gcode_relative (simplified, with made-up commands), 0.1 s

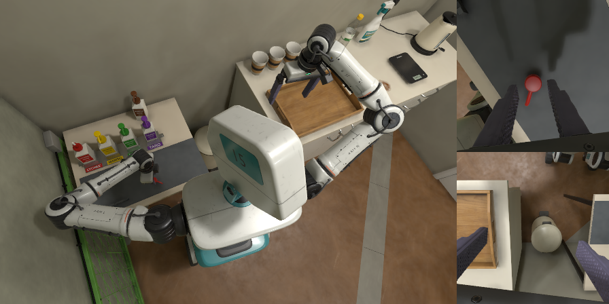R 360 -289 521, 0 0 -100, 0 100 0, 128. L 333 282 62, 0 0 -100, 98 -21 0, 42. Base. Camera -61 159 1231, 34 -22 -91, -29 -95 12

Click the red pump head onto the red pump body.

T2 G91 G1 X-0.2 Y-0.1 Z-5.1
